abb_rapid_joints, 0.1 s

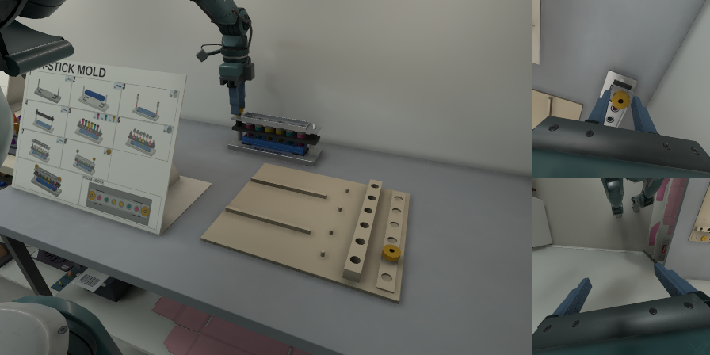R joints -40 137 81 112 -46 100 -109, 317 -153 492, 0 0 -100, 0 100 0, 110. L joints 32 99 -97 46 -31 56 97, 101 789 113, 0 0 -100, 19 98 0, 37. Torso joints 495. Base. Camera 246 -42 425, -7 84 -54, 100 8 0
T_ROB_R: MoveAbsJ [-39.6,137.2,81.2,112.3,-46.1,100.0,-109.4], vmax, fine, tool0;
T_ROB_R: g_MoveTo 110.0;
T_ROB_L: MoveAbsJ [32.1,98.9,-96.6,46.2,-31.3,56.4,96.6], vmax, fine, tool0;
T_ROB_L: g_MoveTo 37.3;
Set_torso [495.5];
Set_base [0.0,0.0,0.0];

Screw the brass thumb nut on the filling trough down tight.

T_ROB_L: MoveAbsJ [27.9,98.8,-94.0,46.2,-29.3,56.1,124.9], vmax, fine, tool0;
Set_base [0.1,0.1,0.0];
